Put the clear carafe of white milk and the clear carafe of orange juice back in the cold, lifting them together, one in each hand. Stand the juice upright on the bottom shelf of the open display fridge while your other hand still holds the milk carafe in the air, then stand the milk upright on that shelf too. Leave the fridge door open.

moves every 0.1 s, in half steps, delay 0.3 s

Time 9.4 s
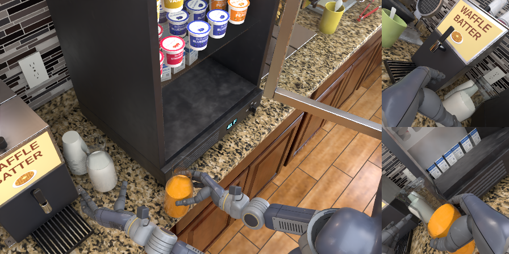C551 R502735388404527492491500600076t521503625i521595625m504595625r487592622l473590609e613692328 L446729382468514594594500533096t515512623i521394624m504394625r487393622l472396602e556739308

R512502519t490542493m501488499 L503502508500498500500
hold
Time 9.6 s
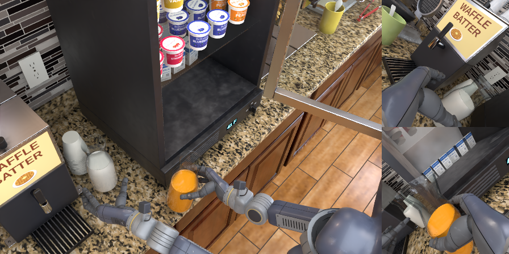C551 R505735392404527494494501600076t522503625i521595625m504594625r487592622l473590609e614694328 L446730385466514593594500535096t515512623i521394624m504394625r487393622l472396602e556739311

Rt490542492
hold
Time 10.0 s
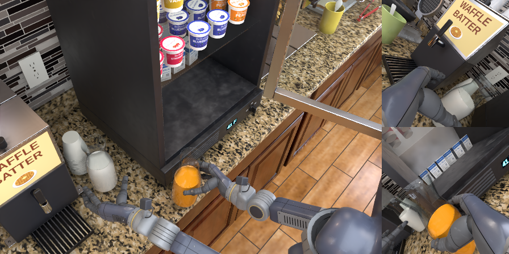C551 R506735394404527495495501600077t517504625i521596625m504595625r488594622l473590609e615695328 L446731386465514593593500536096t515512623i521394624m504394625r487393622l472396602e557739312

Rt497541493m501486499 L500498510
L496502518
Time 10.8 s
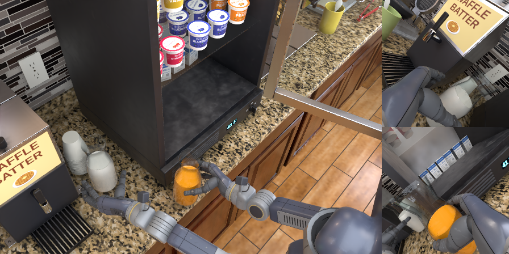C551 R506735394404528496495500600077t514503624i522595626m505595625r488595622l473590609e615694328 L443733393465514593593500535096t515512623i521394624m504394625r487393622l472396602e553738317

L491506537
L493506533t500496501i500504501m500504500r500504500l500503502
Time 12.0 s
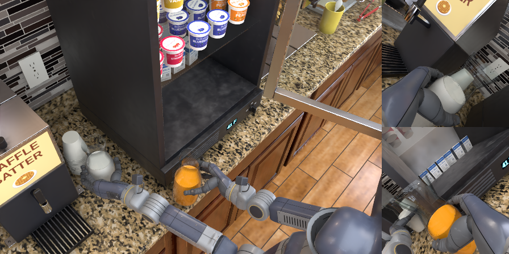C551 R506735394404528496495500600077t515504624i522595626m505595625r488595622l473590609e615695328 L438736406465514593593500536083t515499624i521400625m504403625r488404621l472402606e548735329

R502500499 L503496500t501468498i499517502m500510500r500503500
R502492499500496500500 L503488500t502457494i499522502m500513500r500506501
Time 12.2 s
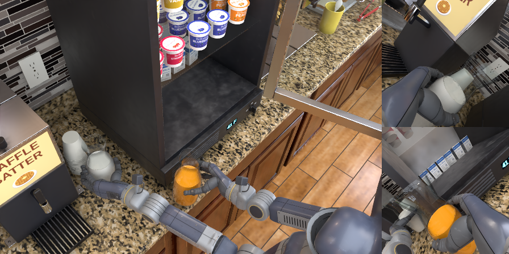C551 R506735394404528496495500600077t515504624i522595626m505595625r488595622l473590609e615695328 L438736406465514593593500536082t515499624i521400625m504403625r488404622l472406607e548735329

R502482499500492500500 L503478500r500507501
R501464502501486502500t502541493m500486499l499501500 L503462500t503458492i500520501m500513499
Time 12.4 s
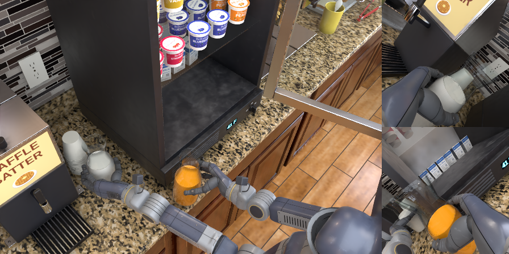C551 R506735394404528496495500600077t515504624i522595626m505596625r488595622l473591609e615695328 L438736406465514593593500536078t515497625i521403626m504404625r488404621l472406607e548735329

R504446505501482504500 L503444500t505458492r501506500
R507438502500482503500 L504434499
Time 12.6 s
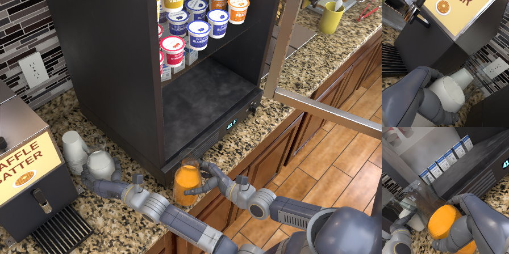C551 R506735394405529493493500600077t513504624i521595626m504596625r488595622l473591608e617698328 L438735406465515592593499536077t513496625i520404626m503404625r487404622l472406607e548735329

R507442499501482502500t506541494l500498501e529584563 L507438499t506458493l500501501e490492503
R503456498501484502500 L506452498
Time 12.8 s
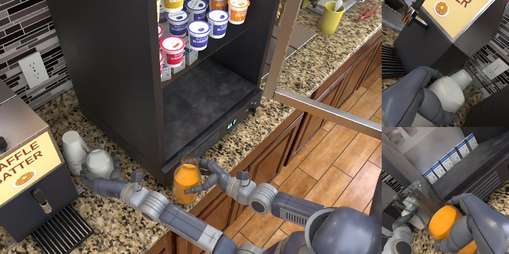C551 R506730395405528487486500599077t512504624i521595626m504596625r488595622l473592608e623709332 L438731407465514593593499536077t513496624i520404626m503404625r487404622l472406607e548735330

R503470498500488500500 L503468498
L502482499
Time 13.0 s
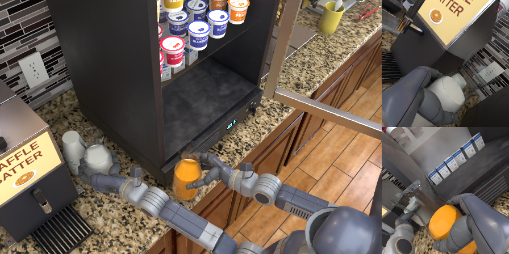C551 R506724395406528480480500598077t512503624i521595626m504596625r488595622l473591608e627718339 L438724407465514593593500536077t513496624i520404626m503404625r487404621l472406607e548734330

Rt506542493i499477500r500493500l500501500
R506494501
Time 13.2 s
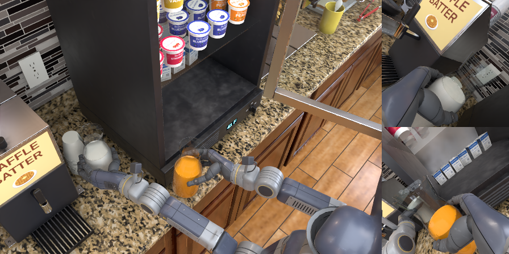C551 R506721394407528476475500597077t513503624i521595626m504595625r488595622l473590609e628723344 L438722406465514592593500536077t514496624i520404626m503404625r487404621l472406608e547734330

hold
hold
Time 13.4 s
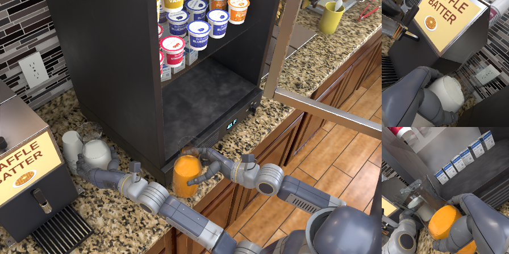C551 R506721394407528475474500597077t514503624i521595626m504595625r487595622l473591609e628723344 L438721406465514593593500536077t514496624i520404626m503404625r487404621l472406608e547734331

hold
R506496498 L506494498t506458493r500507501l499502501
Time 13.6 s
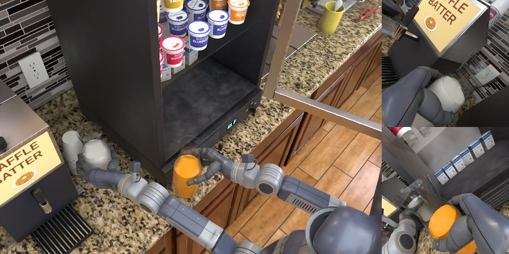C551 R506721394407528475474500597077t515503624i520595625m503595625r487594621l473590609e628723344 L438721406465514593593500536077t514496624i520404626m503404625r487404621l472406608e547734330

hold
R506494498 L507492499
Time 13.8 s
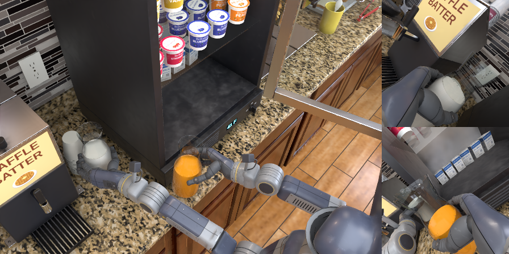C551 R506721394407528475474500597077t515503624i520595625m503595625r487594621l473590609e628723344 L438721406465514593593500536077t514496624i520404626m503404625r487404621l472406608e547734331

hold
hold
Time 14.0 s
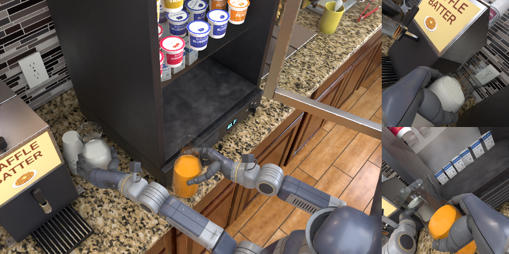C551 R506721394407528475474500597077t515503624i520595625m503595625r487594621l473590609e628723344 L438721406465514593593500536077t515496624i520404626m503404625r487404622l471407608e547734330

hold
R516488505 L517492489
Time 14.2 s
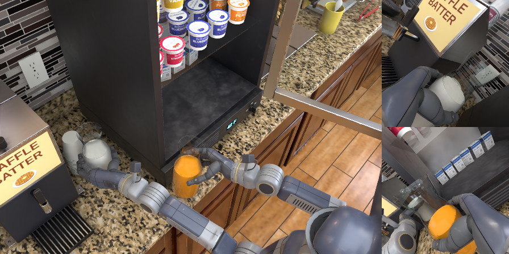C551 R506721394407528475474500597077t515503624i520595625m503595625r487594621l473590609e628723344 L438721406465514593593500536077t515496625i520404626m503404625r486405622l471407608e547734331

R527478512501502502500 L531488478l501500500
R536470520501504502500 L545484470500502500500
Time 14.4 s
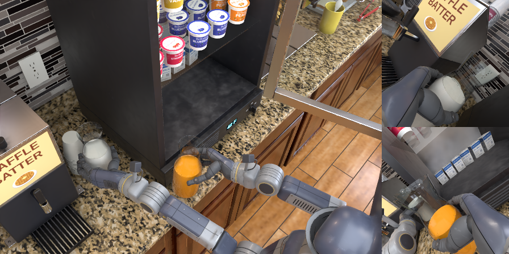C551 R506721394407528475474500597077t515503624i520595625m503595625r487594621l473590609e628723344 L438721406465514593593500536077t515496625i520404626m503404625r486405622l471407608e547734331

R542466525500504500500e515522526 L554482465
R545462536500506500500e517530538 L563484461500504500500
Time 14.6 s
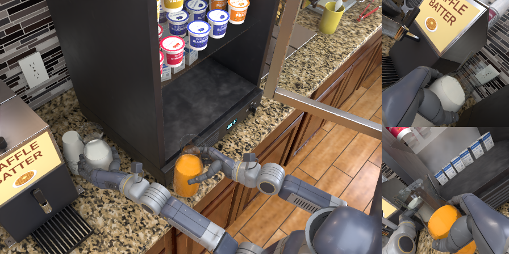C551 R508719396407528476475500597077t515503624i520595625m503595625r487594621l473590609e630724345 L441721404465514593593500536077t515496625i520404626m503404625r486405622l471407608e550735329

R548460542500506500500e509524531 L568484460
R548458549500506500500 L574480458500504503500
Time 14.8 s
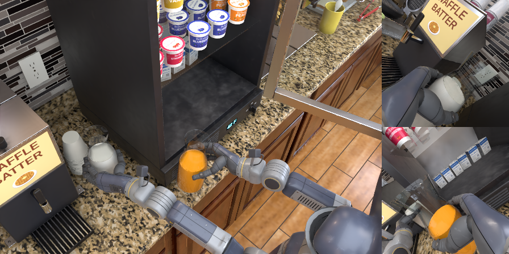C551 R512716398407528478477500597077t515503624i520595625m503595625r487594621l473590609e632726347 L446719400465514593594499535077t515496625i520404626m503404625r486405622l472407608e554737326

R547456554501508502500 L579478459500506503500
R547454560501508502500t504542493r501493501 L582476459
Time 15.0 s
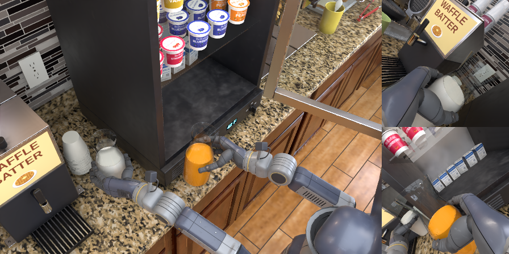C551 R517712403406528480479500598077t515503624i520595625m503595625r487594621l473590609e633729350 L453718396467514593594499534077t515496625i520404626m503404625r486405622l472407608e560739321

R545456564500508500500 L585474462500504500500t504458493r501506500l499501500
R542460571500510500500 L585472466500506500500
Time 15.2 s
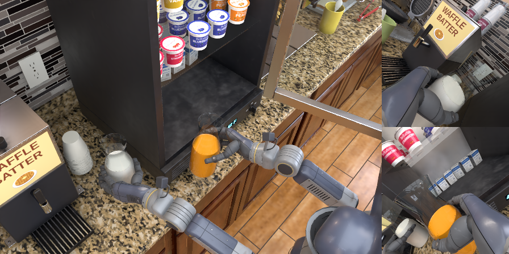C551 R521708409406528483482500598077t515503624i520595625m503595625r487594621l473590609e633730352 L461717392468514594595500532077t515496625i520404626m503404625r486405622l472407608e566741317

R539464576500512503500 L584470475501506502500m502514500l499499500
R533470581500512503500 L582468485501506502500
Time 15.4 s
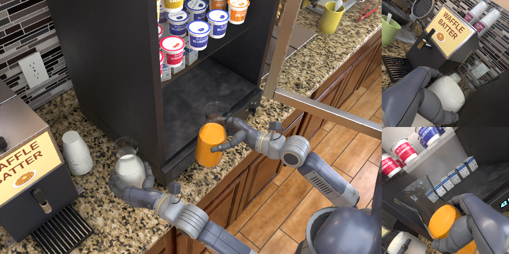C551 R526703416405528485485500599077t515503624i520595625m503595625r487594622l473590609e631731355 L470715387469515594595500531077t515496625i520404626m503404625r486405622l471407608e574742314

R527478583500514500500 L581468493501506502500
R520486588500516500500 L579468507501506502500r501507501l502501500
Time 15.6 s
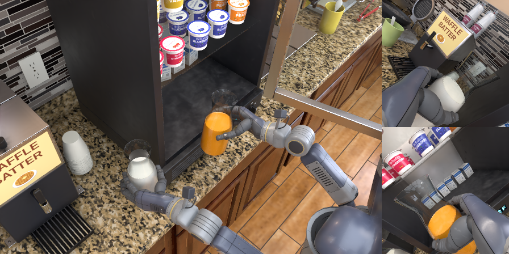C551 R529700425404528489489500599077t515503624i520595625m503595625r487594622l473590609e627731357 L479712384471514595596500529077t515496625i520404626m503404625r487405622l471407608e581741310

R513494589500514500500 L574470521500506500500
R506500592501514502500 L567470531500506500500
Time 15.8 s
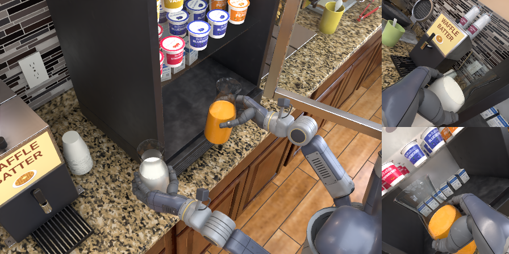C551 R532698434404528494494500600077t515503624i520595625m503595625r487594622l473590609e622730360 L487709384473514595596500528077t514496624i520404626m504404625r487404622l470406608e586741307

R498502595501514502500 L562472541500506500500
R490500594500514500500 L559474550500506500500
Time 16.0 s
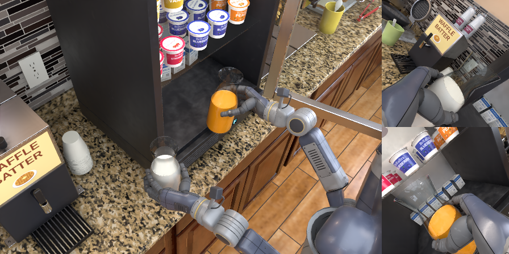C551 R533697444404528499499500600077t515503624i520595625m503595625r487594622l473590609e616729363 L495706386475514596597500526077t514496624i520404626m504404625r487404622l472407608e589740305

R484496591500514500500t503542493i501477500 L554474557501506502500r501506500l499500500
R481496583501512502500 L548476562501506502500
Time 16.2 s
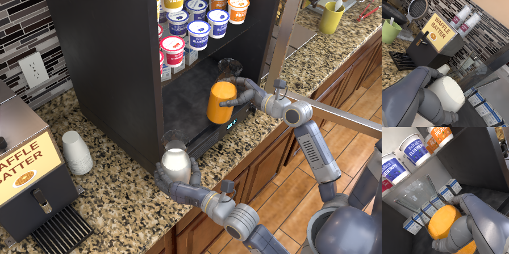C551 R532698455404528504504500600077t515503624i520595625m503595625r487594622l473590609e610728367 L501704390477515596597499524077t514496624i520404626m504404625r487404622l472407607e590740304

R479500574501510502500 L542478564501506502500
R478500563 L539480566500506500500
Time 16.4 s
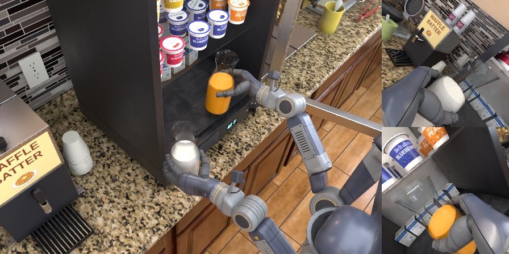C551 R530698466404528509509500600077t515503624i520595625m503595625r487594622l473590609e603725372 L507702396478514597598500522077t514496624i520404626m504404625r487404622l472406607e587740304

R478498550 L536482566500506500500
R478502530501502502500 L531484562501506502500
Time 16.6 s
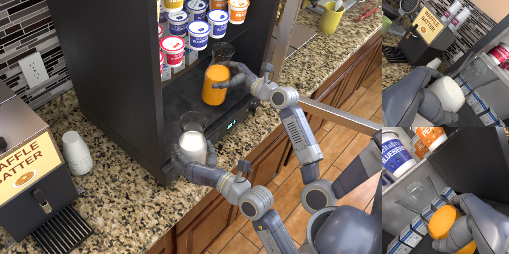C551 R528699475405528512513500599077t514503624i521595625m504595625r487594622l473590609e598722377 L511700404480514597598500520077t514496624i520404626m504404625r487404622l471406607e581741307

R480508513 L527486560
R487512503 L522488554498504501500
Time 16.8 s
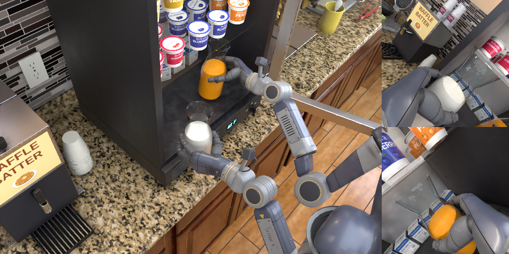C551 R525699481405528513513500599077t514503624i521595625m504595625r487594622l473590609e595720381 L515698411482514597598499518077t514496624i520404626m504404625r487404622l471406607e575742311

R496512498 L518490546498504501500
R500512497 L514494537500504500500e465492527
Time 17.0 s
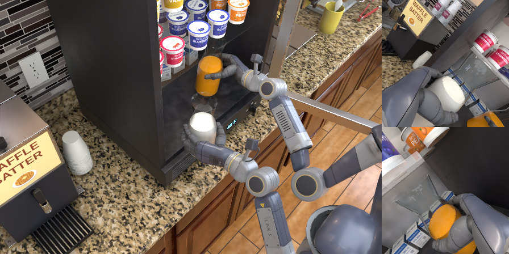C551 R522701483405528514514500599077t514503624i521595625m504595625r487594622l473590609e594719383 L517697418484514598599500516077t514496624i520404626m504404625r487404622l471406607e569741315

R502508496 L511496527e473494521
L506496511e484496512
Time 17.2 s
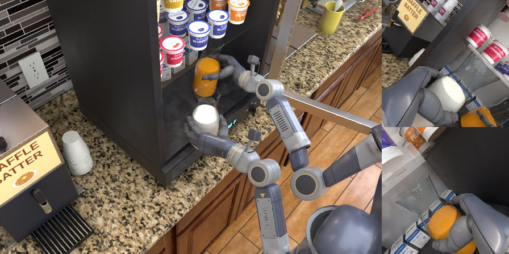C551 R521703483405528514514500599077t514503624i521595625m504595625r487594622l473590609e595720383 L519697424485514598599500515077t514496624i520404626m504404625r487404622l471406607e565741319

L506496501
hold
